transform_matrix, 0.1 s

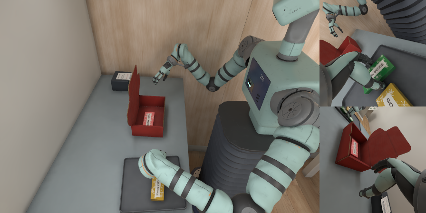R 479 -266 125, 34 -1 -94, 59 78 21, 65, tips 13 0 104, 18 78 105, 3 78 105. L 445 213 16, 0 -1 -100, 13 99 -1, 56, tips 12 -4 105, 18 -72 106, 3 -73 105. Base. Camera 440 638 720, 3 -75 -66, -100 -6 2
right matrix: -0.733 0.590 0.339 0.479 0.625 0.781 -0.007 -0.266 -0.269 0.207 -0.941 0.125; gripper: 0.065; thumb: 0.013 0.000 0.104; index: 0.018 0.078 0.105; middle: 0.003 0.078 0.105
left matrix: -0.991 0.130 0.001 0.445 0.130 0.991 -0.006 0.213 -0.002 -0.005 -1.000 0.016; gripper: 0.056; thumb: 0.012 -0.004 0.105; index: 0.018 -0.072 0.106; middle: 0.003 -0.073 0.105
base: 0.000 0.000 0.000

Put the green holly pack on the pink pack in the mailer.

right matrix: -0.733 0.590 0.340 0.479 0.625 0.781 -0.007 -0.266 -0.269 0.207 -0.941 0.125; thumb: 0.013 0.001 0.104
left matrix: -0.991 0.130 0.000 0.446 0.130 0.991 -0.001 0.214 0.000 -0.001 -1.000 0.014; gripper: 0.038; thumb: 0.012 -0.007 0.105; index: 0.018 -0.068 0.106; middle: 0.003 -0.069 0.105
